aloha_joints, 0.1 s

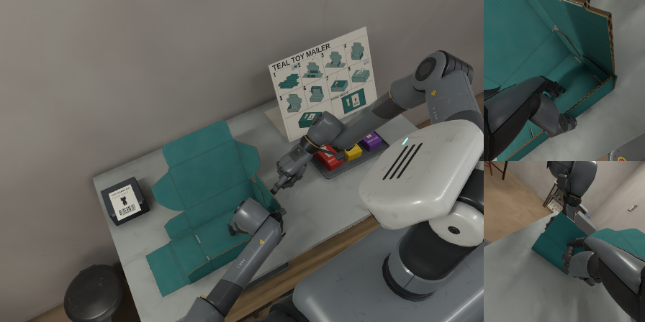R joints 83 60 -134 90 18 34 43, 506 -171 97, 2 14 -99, 5 99 14, 0, tips 34 82 88, 31 124 114, 6 40 64, -13 38 59. L joints 25 28 -64 103 16 -82 64, 439 24 37, -31 7 -95, -94 8 32, 67, tips 22 -25 123, 29 -107 123, 6 -109 123, -18 -107 121. Torso joints 747. Base. Camera -2 252 1074, 54 -28 -79, -54 -84 -7
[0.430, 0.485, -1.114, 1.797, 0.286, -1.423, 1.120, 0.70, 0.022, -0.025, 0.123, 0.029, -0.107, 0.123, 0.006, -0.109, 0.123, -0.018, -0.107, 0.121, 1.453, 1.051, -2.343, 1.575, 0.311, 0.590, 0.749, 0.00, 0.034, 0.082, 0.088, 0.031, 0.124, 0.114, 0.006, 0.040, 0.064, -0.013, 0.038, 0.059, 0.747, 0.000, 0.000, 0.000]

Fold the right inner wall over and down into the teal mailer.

[0.428, 0.481, -1.105, 1.770, 0.344, -1.426, 1.095, 0.54, 0.022, -0.030, 0.123, 0.029, -0.107, 0.123, 0.006, -0.113, 0.124, -0.018, -0.107, 0.121, 1.450, 1.038, -2.340, 1.567, 0.311, 0.592, 0.750, 0.00, 0.034, 0.082, 0.088, 0.031, 0.125, 0.113, 0.006, 0.040, 0.065, -0.013, 0.037, 0.060, 0.747, 0.003, 0.000, -0.011]
